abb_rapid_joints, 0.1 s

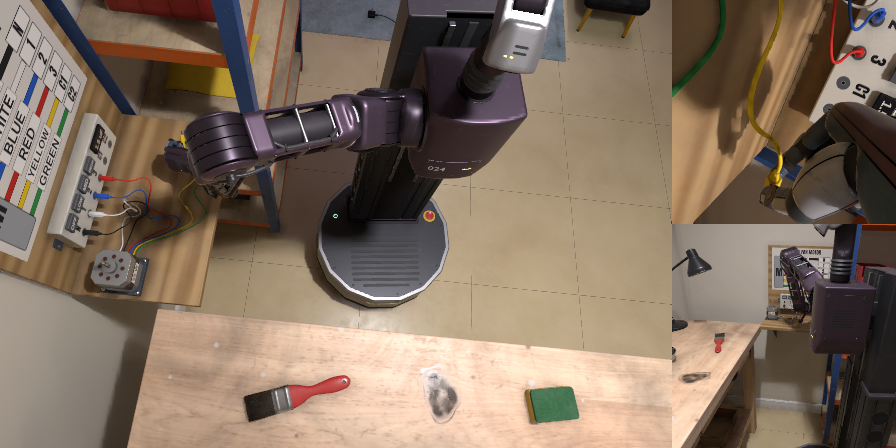R joints -42 129 -59 121 51 -54 114, 6 -583 58, -89 -17 -43, 23 -97 -10, 2, tips 13 28 105, 14 48 106, 5 37 56, -9 35 50, -18 34 45. Torso joints 677. Base. Camera 522 -292 998, -32 6 -94, 2 100 6
MoveAbsJ [-42.3,129.0,-59.3,121.2,51.4,-54.4,114.3], vmax, fine, tool0;
g_MoveTo 1.6;
Set_thumb [13.2,28.3,104.6];
Set_index [13.6,47.9,105.8];
Set_middle [5.5,37.0,55.9];
Set_ring [-8.6,34.9,49.5];
Set_little [-18.5,33.8,45.1];
Set_torso [676.6];
Set_base [0.0,0.0,0.0];

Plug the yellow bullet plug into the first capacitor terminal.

MoveAbsJ [-41.8,130.8,-62.2,125.5,35.8,-56.6,116.5], vmax, fine, tool0;
g_MoveTo 0.0;
Set_thumb [13.2,34.2,102.7];
Set_index [14.5,41.8,103.9];
Set_middle [5.4,37.1,55.6];
Set_ring [-8.7,35.0,49.6];
Set_little [-18.2,34.2,44.8];
Set_base [0.0,-0.3,0.0];
